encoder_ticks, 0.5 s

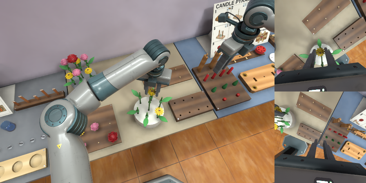R joints 123 51 -110 99 -70 93 26, 591 -344 247, 1 0 -100, 31 -95 0, 26. L joints 94 6 -85 80 93 -96 44, 623 -63 138, 0 0 -100, -50 -86 0, 38. Torso joints 595. Base. Camera 298 90 793, 47 -12 -88, -29 -96 -2
3443,2631,796,3169,1251,3102,2345,26,3117,2118,1081,2963,3106,958,2552,38,595,0,0,2048

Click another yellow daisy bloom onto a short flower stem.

3441,2632,796,3170,1250,3100,2345,26,3114,2124,1079,2978,3096,967,2560,30,597,0,0,2048
